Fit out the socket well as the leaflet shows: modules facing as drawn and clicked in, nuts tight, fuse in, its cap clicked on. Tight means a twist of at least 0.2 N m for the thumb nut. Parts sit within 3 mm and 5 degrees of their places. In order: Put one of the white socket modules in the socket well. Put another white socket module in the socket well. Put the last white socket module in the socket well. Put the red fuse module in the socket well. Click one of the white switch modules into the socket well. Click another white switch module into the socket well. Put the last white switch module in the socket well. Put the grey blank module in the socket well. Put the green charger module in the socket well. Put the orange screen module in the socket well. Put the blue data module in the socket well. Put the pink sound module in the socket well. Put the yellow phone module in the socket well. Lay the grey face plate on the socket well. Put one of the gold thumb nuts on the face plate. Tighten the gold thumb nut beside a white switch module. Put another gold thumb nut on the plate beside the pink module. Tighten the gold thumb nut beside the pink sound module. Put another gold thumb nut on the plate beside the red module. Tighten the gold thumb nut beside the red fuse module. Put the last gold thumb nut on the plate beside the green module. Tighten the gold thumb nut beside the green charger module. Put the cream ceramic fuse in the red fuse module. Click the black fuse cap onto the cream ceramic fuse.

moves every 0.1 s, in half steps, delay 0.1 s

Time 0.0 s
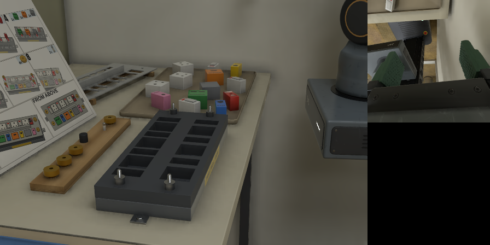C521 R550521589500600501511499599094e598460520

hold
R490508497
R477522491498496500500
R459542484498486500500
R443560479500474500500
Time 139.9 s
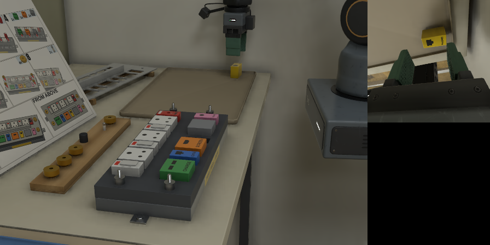C521 R538575593500600500532500595056e579469542

R502524506
R500512502
hold
hold
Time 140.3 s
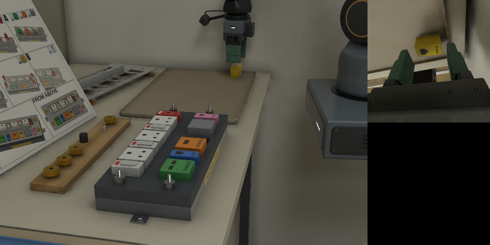C521 R538579595500600500532500595056e576472546

R500514498
R502528496
R502530498
R502522498
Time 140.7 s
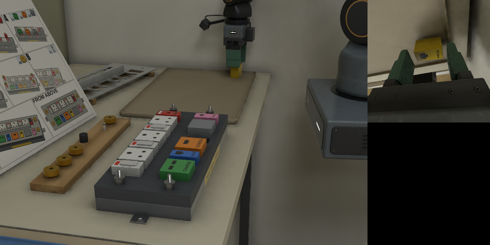C521 R538583594500600500532500595056e575473547

hold
R500504500
hold
R500500500500500500460
R500500500500500500460
R500500500500500500460
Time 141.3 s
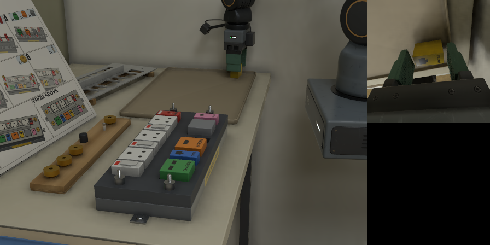C521 R538586594500600500532500595056e574474549

hold
R500500500500500500460
R500500500500500500490
R500500500500500500490
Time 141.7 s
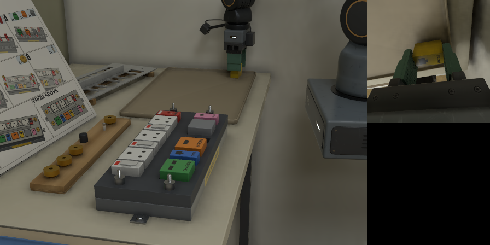C521 R538586594500600500532500595044e574474549

R500500500500500500490
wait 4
R500478500
R500454498
R498428492
R493416478498502500500
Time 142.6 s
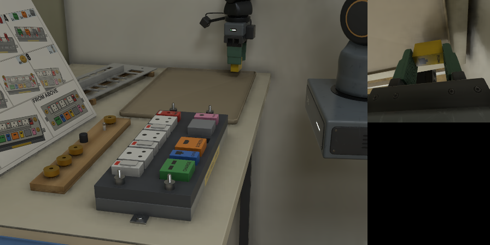C521 R538579594500600500532500595044e576472546

R487434447498508498500
R481464417500514498500
R476486400500522500500
R474496396498528500500
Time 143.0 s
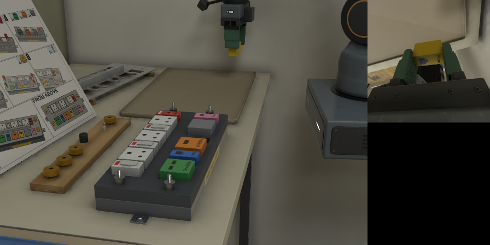C521 R535567581500600501539499592044e582465535

R474500396498534500500
R476502396498536500500
R476502394500538500500
R476502394500538500500
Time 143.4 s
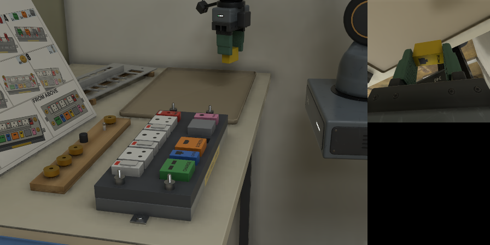C521 R530567558500600500561499579044e585462525

R474500394498538500500
R474500396498538500500
R476502396498538500500
R476502394498538502500
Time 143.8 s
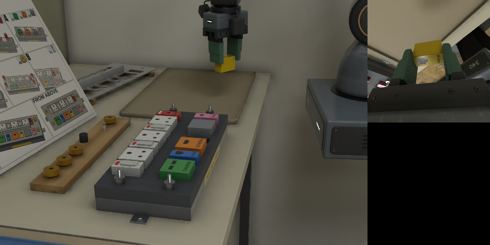C521 R525567536501600501581499559044e586461518

R474500394498538500500
R474500394498538500500
R474502394500538500500
R474502394500538500500
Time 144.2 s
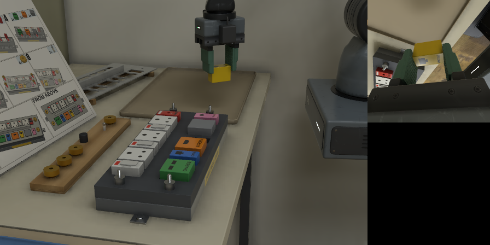C521 R520567513500600501594500534044e584461513

R474502394498538500500
R474502394498538500500
R474500394498540500500
R474500394500538500500
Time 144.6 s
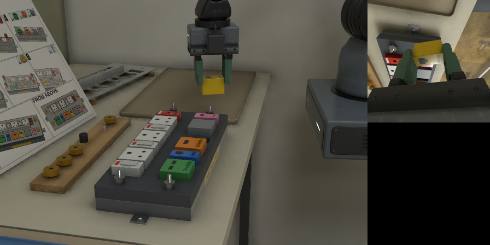C521 R515567490500600501600500507044e579463507

R474502394500534500500
R474502396498528500500
R474504396498522502500
R476508402500516502500
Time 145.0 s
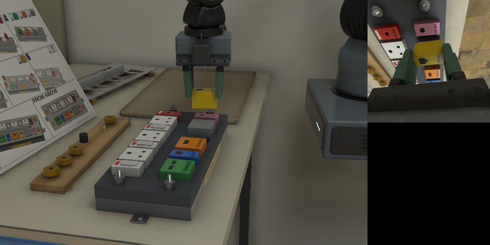C521 R509567468500600500599500483044e572467499

R482520427
R489530453498504500500
R493530478
R496524492
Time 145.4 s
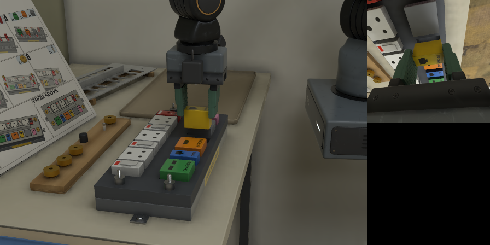C521 R506571454500600500597500478044e566472490

R498514498
hold
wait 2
R500502500
R498506500
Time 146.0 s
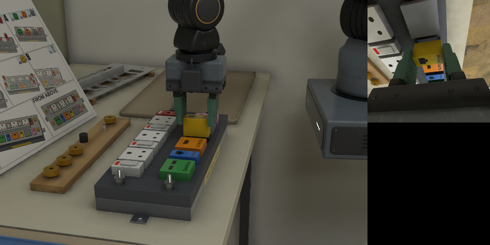C521 R506574453500600500597500478044e564474489

R498510498
R498512500
R500512500
R500510500
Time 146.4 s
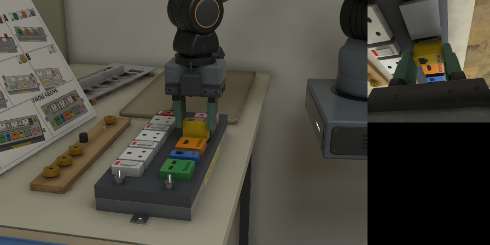C521 R506576453500600500597500478044e563474488

R500510500
R500510500
R500510500
R500510500
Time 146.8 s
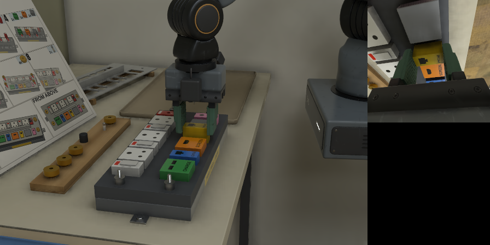C521 R506578453500600500597500478044e562475488

R500512500
R500516500
R500514500
R500514500
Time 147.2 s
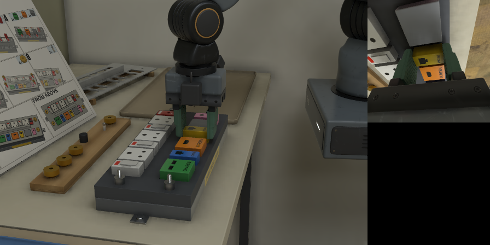C521 R506580453500600500597500478044e562476487

R500518500
R500520500
R500522500
hold
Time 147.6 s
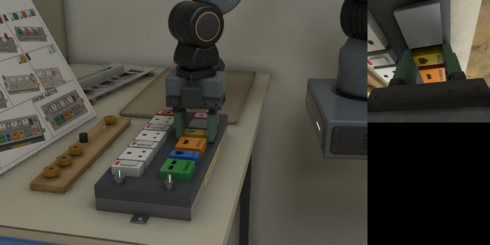C521 R506581453500600500597500478044e561477487

R500510500
R500506500
R500500500
R500498500
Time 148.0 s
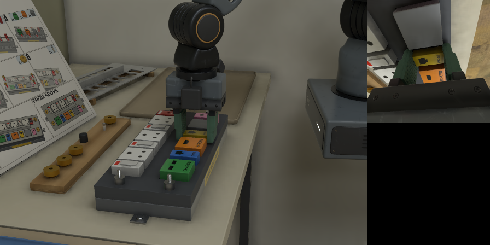C521 R506581453500600500597500478044e561477487

hold
hold
R500498500500500498512
hold
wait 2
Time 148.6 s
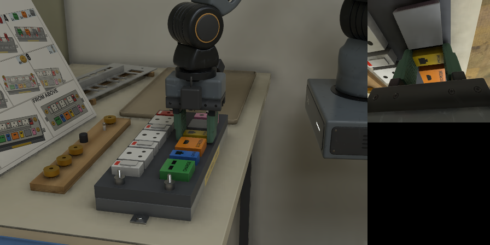C521 R506581453500600500597500478044e561477487

hold
hold
R500496500
R500476500
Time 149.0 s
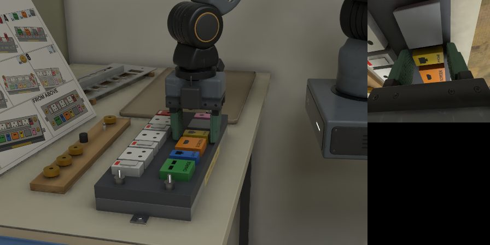C521 R506581453500600500597500478056e561477487

R500454500
R500436500
R500434500
R500458502
